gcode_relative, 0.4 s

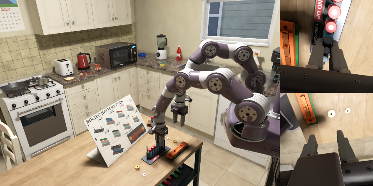R 422 -52 158, 0 0 -100, 95 -31 0, 43. L 502 74 67, -1 0 -100, 95 -31 -1, 17. Base. Camera 117 982 831, 44 -80 -40, -89 -46 -5

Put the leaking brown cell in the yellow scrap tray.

T2 G91 G1 X-0.7 Y0.0 Z39.4 A0.0 B0.0 C0.0 S11.0
